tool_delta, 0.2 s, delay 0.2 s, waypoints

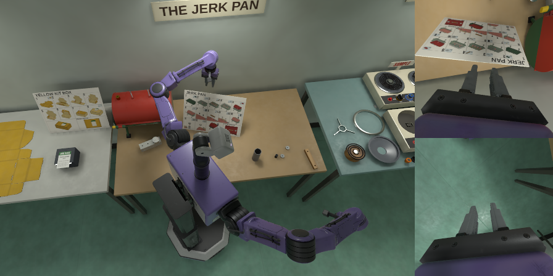R 602 1270 208, 0 100 0, 29 0 96, 30. L 15 1209 1055, 0 100 0, -97 0 25, 30. Base. Camera 1591, 0 88 48, 100 0 0

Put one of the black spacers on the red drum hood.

R501498499500500500500 L502502499501500500500 B573495413
